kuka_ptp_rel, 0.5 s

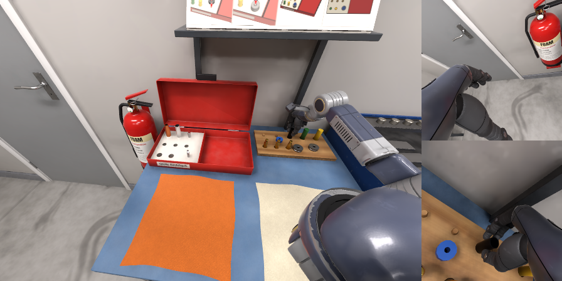R joints 88 79 -74 77 64 -67 17, 467 -602 903, 0 0 -100, 86 -50 0, 15, tips 14 30 124, 24 60 126, 6 60 125, -9 40 61, -21 40 55. L joints 50 98 -32 81 68 -115 20, 494 319 1178, 0 0 -100, -100 0 0, 96, tips 15 12 123, 21 -106 124, 4 -106 125, -13 -107 122, -28 -104 102. Torso joints 483. Base. Head -24 42. Camera 109 -35 1351, 68 -30 -67, -41 -91 0

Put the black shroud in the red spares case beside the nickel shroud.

R: PTP_REL {A1 -0.14, A2 0.72, A3 0.67, A4 -0.07, A5 0.52, A6 -0.81, A7 -0.09}
R: GRIP(0.0)
R: SET_thumb({thumb_x 0.7, thumb_y 2.1, thumb_z 0.0})
R: SET_index({index_x 0.1, index_y -1.2, index_z 0.2})
R: SET_middle({middle_x 0.0, middle_y -1.2, middle_z -0.7})
R: SET_ring({ring_x -0.4, ring_y 0.9, ring_z -3.3})
R: SET_little({little_x -0.5, little_y 1.1, little_z -2.5})
